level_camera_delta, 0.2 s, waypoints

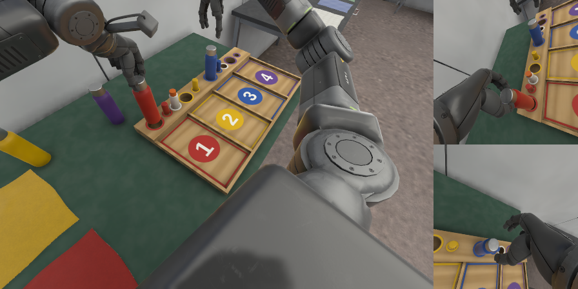R -3 281 655, 1 100 1, -57 0 82, 66, tips 15 6 124, 24 87 125, 6 87 125, -10 40 66, -21 39 59. L -195 298 378, 0 100 -1, 9 -1 -100, 32, tips 15 -23 124, 23 -69 125, 6 -69 125, -10 -43 55, -22 -42 51. Base. Head -43 54. Camera 1314, 5 85 53, 100 -6 0

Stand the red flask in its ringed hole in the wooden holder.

R501500500500500500501t500499500i500501500m500500500r500500500l500500499 L500499500500500500485t502474492i498514496m500513496r500501500l501500500 B500500500
